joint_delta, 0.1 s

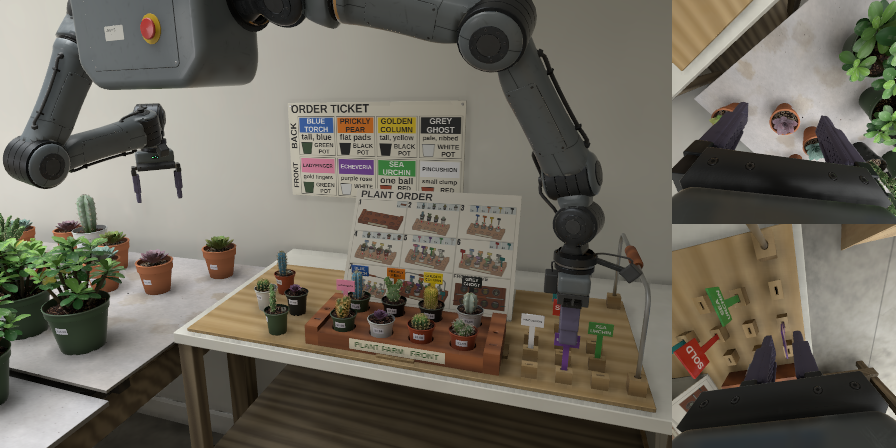R joints 34 77 -95 63 -30 13 -16, 224 -690 108, 0 0 -100, -99 -17 0, 26. L joints -35 6 9 138 36 -107 16, 213 347 272, 0 0 -100, -82 58 0, 94. Torso joints 710. Base. Camera -712 -786 567, 82 51 -27, 52 -85 -3

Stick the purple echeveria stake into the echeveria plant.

R500500500500500500500474
